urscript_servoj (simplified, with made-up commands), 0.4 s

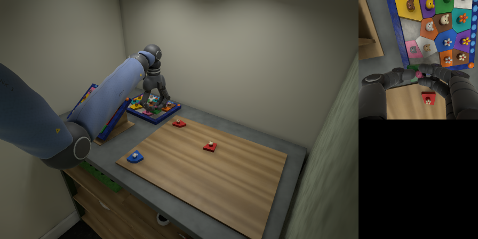R joints 22 7 2 84 19 -106 13, 817 -368 60, 1 -1 -100, 81 -59 1, 4, tips 0 -17 158, 15 10 160, -15 10 159. Torso joints 924. Base. Camera -20 -671 563, 82 18 -54, 23 -97 2
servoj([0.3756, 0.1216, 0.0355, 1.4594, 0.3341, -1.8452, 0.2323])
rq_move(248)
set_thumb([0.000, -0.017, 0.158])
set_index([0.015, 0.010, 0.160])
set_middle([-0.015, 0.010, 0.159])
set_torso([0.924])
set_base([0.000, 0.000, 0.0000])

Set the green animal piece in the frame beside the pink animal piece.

servoj([0.3751, 0.1116, 0.0389, 1.4406, 0.3453, -1.8265, 0.2478])
rq_move(255)
set_thumb([0.000, -0.014, 0.157])
set_index([0.015, 0.007, 0.159])
set_middle([-0.015, 0.009, 0.158])
set_base([0.000, 0.000, -0.0002])
